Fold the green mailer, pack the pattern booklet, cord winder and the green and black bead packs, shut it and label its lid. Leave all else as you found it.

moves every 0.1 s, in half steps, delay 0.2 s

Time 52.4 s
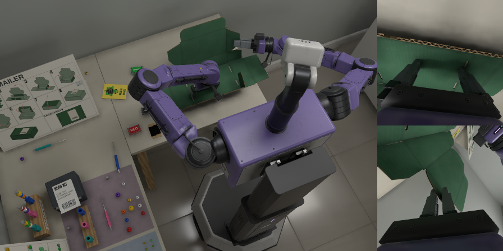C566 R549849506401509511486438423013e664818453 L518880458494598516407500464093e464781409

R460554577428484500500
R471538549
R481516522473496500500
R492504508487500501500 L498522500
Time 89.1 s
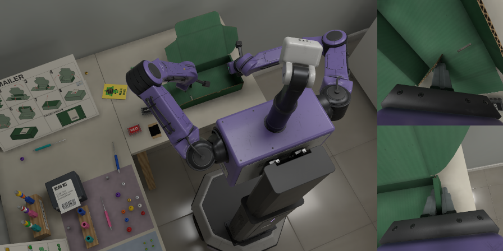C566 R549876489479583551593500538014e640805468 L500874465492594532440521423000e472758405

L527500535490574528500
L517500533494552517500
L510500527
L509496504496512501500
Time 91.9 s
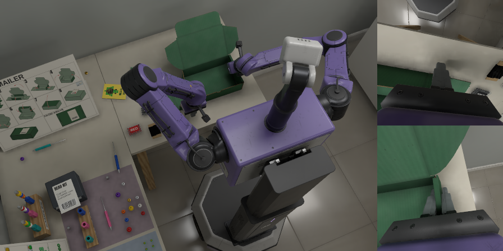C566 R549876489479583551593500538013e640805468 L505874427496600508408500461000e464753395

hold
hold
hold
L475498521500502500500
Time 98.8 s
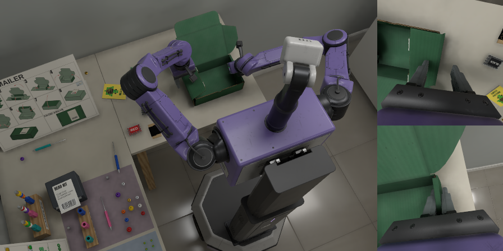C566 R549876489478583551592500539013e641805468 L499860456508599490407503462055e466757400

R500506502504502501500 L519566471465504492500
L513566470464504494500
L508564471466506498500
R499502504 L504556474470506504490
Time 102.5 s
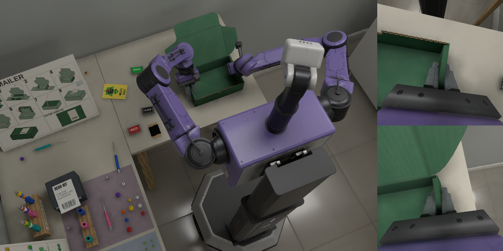C566 R549877489479584551592500538014e640806468 L505878448520586452408500462014e471779414

hold
L504502491
R499504504
L502502492489500495500
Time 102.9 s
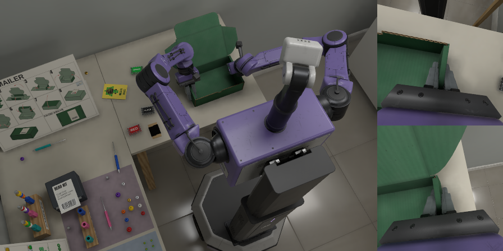C566 R549877489479584550592500539013e641806468 L505877448520585451408500462013e471779413

hold
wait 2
L502502492489500495517
hold
hold
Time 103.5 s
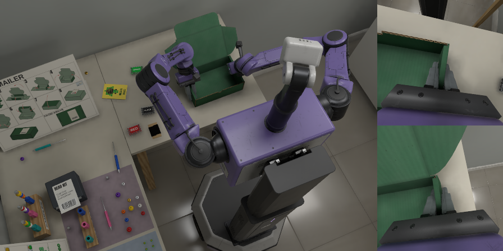C566 R549877489479584550592500539013e641805468 L506877447520585451408500461020e471778413

hold
L501492496
L501462496
L501432496
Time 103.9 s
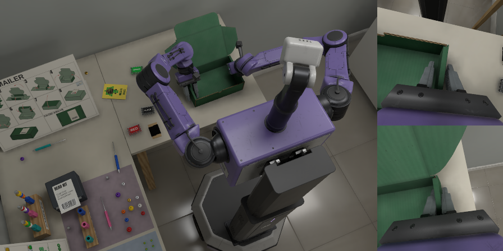C566 R549877489479584550592500539013e641805468 L506876447521583449408500461030e472779413

L500408500e488448479
L498392508510514494500e483436467
L497376522527538488500e476428454
L494364544545560481510e475426447
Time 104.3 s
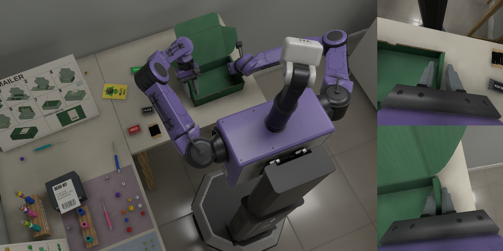C566 R549877489478584551592500539013e641805468 L506864447521583448407501463030e470771410

L492362562553576481500e480436451
L492368580556582486510e488452462
L489374594556586490500
L489380604552588495511
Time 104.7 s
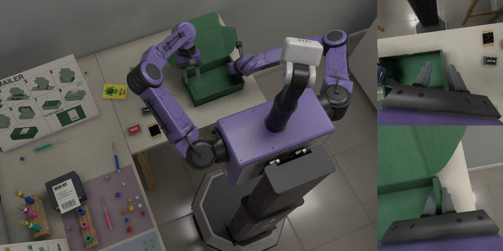C566 R549877489478583551592500539013e641805468 L505841455514593466401515502051e466760402

L488384608551590501500
L490404617547590508511e521498517
L491438633546592514500e529518535
L492474648545592520511e536538551
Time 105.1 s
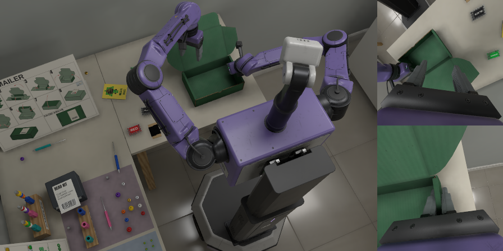C566 R549877489479584551592500539013e641805468 L503822473503600491416508554073e468757402

L494502656542590524500e543550557
L495514632536574524510e538548549
L498514584523546517500
L500510539512522509500
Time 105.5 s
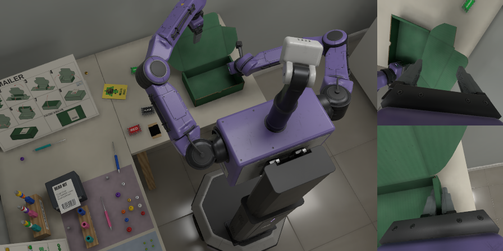C566 R549877489479584550592500539013e641805468 L502819496493599515453484587094e475763410

hold
hold
hold
L500502502
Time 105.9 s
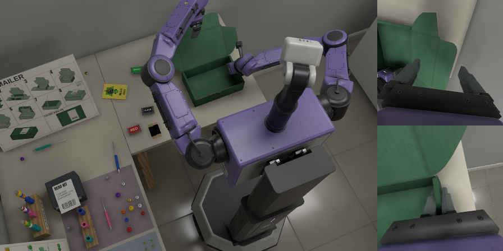C566 R549877489479584550592500539013e641805468 L502820501491597520462478590094e476765412

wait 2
L496524509
L492548517
L489574522
L489580520
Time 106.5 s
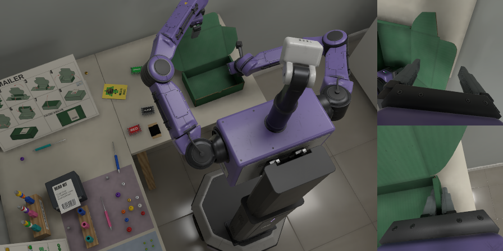C566 R549877489479584551592500539013e641805468 L502822502491597521462477590094e476767413

L496554507498500498500
L504516493495500497475
L508486481493500496500
L509474477491500496460
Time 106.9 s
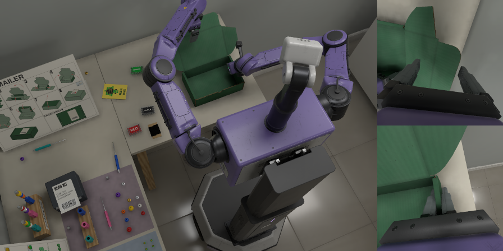C566 R549877489479584550592500539013e641805468 L500832504491598520462478590094e477771414

L509472477491500496500e497490495
L514482474489500495473e497496497
L510488482
hold
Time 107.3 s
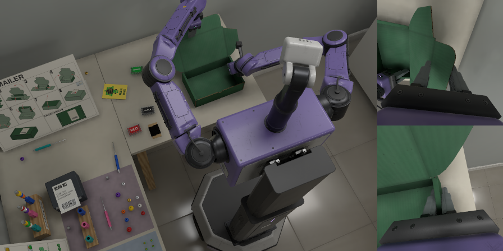C566 R549877489478584550592500539013e641805468 L501827501493598516461482590033e476768413

hold
L503514497496502499480
hold
L502512500
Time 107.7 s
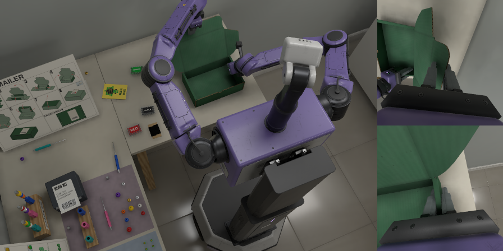C566 R549877489478584550592500539013e641805468 L502825499494599514461485591015e476768413

hold
hold
hold
L500508502519500508500
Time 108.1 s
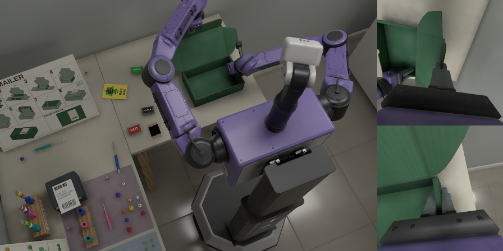C566 R549877489479584550592500539013e641805468 L503826499495599512461486591002e476769413

L498514502535500516500
L498518500550500523500
L498520498554500524500e458472458
L498524500556500525500e469478466
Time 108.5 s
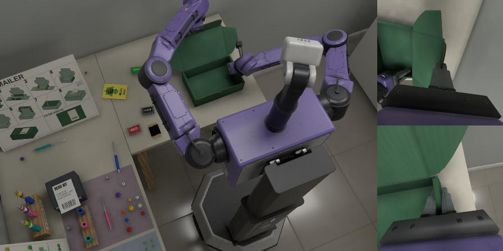C566 R549877489479584550592500539013e641805468 L503828499488595528463470588002e472766409

L497528503556500525500e480486477
L497532505556500525500e490492488
L496534507554502524500e498500500
L496538509554500524500e504514511
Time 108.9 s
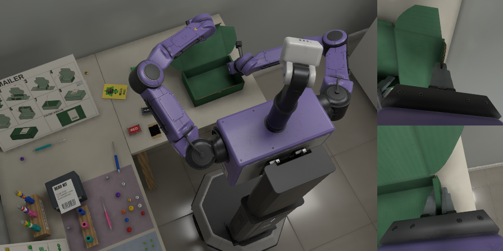C566 R549877489478584550592500539013e641805468 L502832499476579556469439573002e467763405

L495542511552500524500
L493544513554500524500
L493546513554500524500
L492554517560500526500e518584541
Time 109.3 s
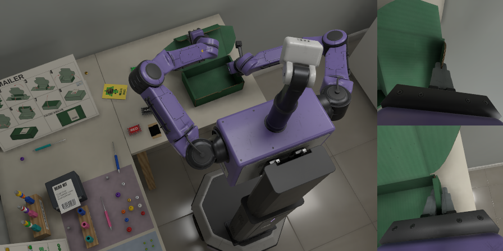C566 R549877489478584550592500539013e641805468 L502838501467555577478417551002e468766407

L492560517563502528500
L493548513549502521500
L496526507530502513500
hold
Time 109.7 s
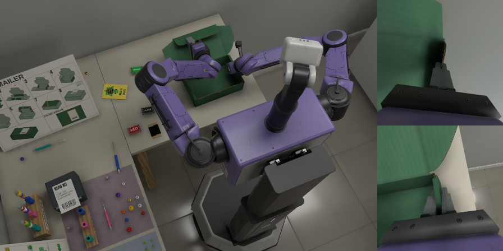C566 R549877489478584550592500539013e640805468 L501847503461523589491403521002e472780414

L498502502
hold
hold
L499472496472500490500
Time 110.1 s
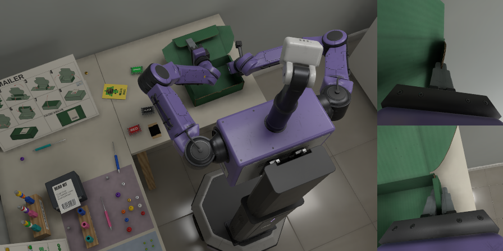C566 R549877489479584550592500539013e640805468 L501848503461518591493402516002e472783415

L501442486444498477500e475394457
L505418477421498468500e472370441
L508414471414498464500e481386440
L512422474420500466500e490416453
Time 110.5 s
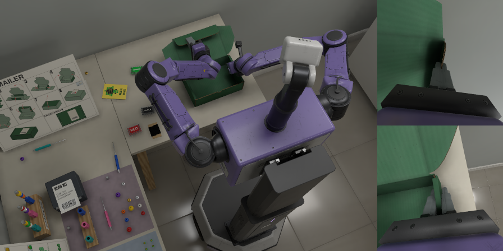C566 R549877489478583551592501539013e640805468 L501842502464543583484410540002e469770410

L513434478429500468538e498448471
L511454486452502477500
L510474494
hold
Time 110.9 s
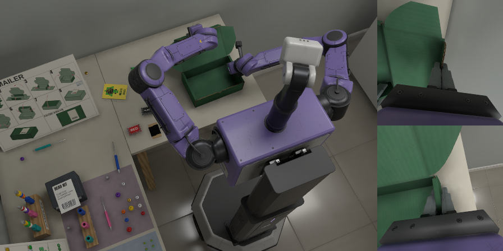C566 R549877489479584550592501538013e640805468 L502831497475578557469438572037e468760404

L505490497
L511464478
L517436459
L517438459
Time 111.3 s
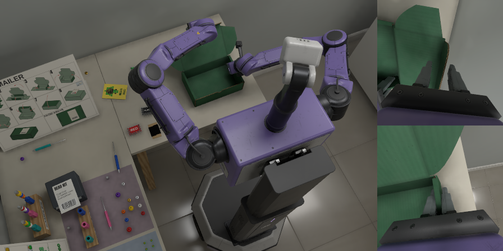C566 R549877489479584550592501538013e640805468 L504828496477581554469441575040e468758403

hold
hold
hold
hold
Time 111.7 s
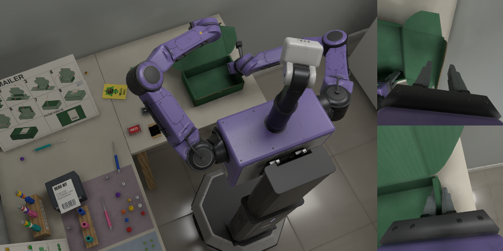C566 R549877489479583551592501538013e640805468 L506820491477581554469441574040e468753399

hold
L514502456493484486500e493492486
L523508413486468472506e484482470
L512522382480454463500e470482452
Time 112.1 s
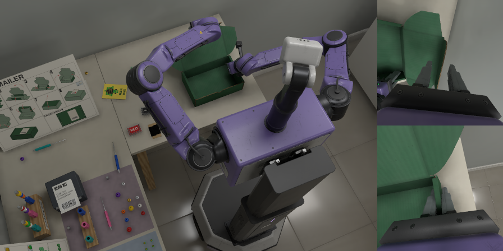C566 R549877489479584551592501538013e640805468 L506820490477582553466442574040e468753398

R502504500 L489538373476448460506e457490443
R507504487 L465554373474444461500e448502439
R513506470 L452562377473442463506e443512434
R516504456504502501500 L449564378471440467500e443518434
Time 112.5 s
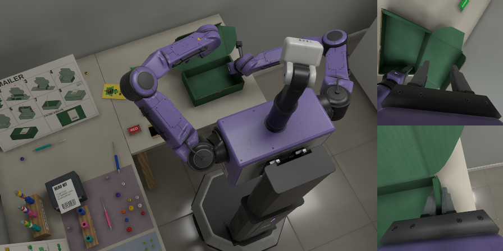C566 R549877489479583551592501538013e641805468 L506825470484591538437461567052e462751390

R520504449 L448564376470440469506
R520502447 L448562376467440472500
R520502447 L450560382469442475506
R518502449e510512494 L466544415477458483500
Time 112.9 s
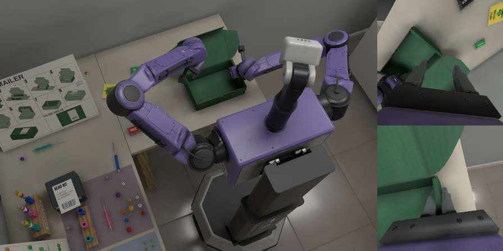C566 R552877482479583551593500537013e643806467 L498836450492598519412484545064e452754378

R518502449e510514494 L482524453486476491500
R520502449504502501500e508518493
R519500451
R514500464
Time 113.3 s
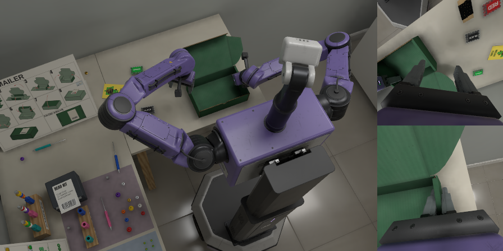C566 R555876473479583552593500537013e644807466 L493841440497600509405495530070e449756372

R507502479
hold
hold
R500502498
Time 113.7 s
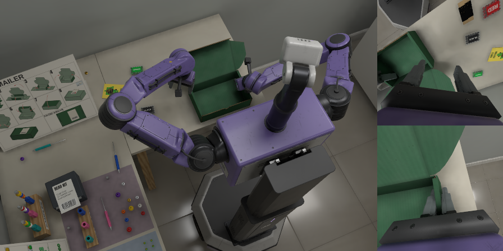C566 R557876469480583552593500536013e645808466 L493841440497600508405495529070e449756372

hold
R500502498502500500517 L474508505500484500500
L431522515501458496500e485520484
R500486498 L390534527499432494503e480528481
R498458500 L365542534499416494500e477532483
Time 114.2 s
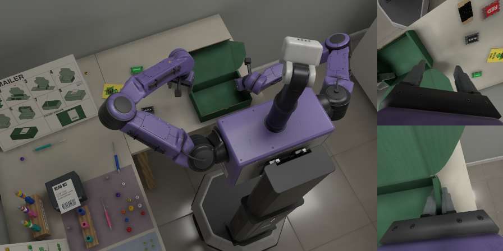C566 R557876469480583552593500536030e645808466 L490842440497600508402495522070e448757371

R498428502 L359544534497410493500e483528492
R500414502 L357544534499410494500e488526499
R502416500493518511500 L357544534499410496505e493524511
R500428500475548529500 L357544534499410496500e495526521
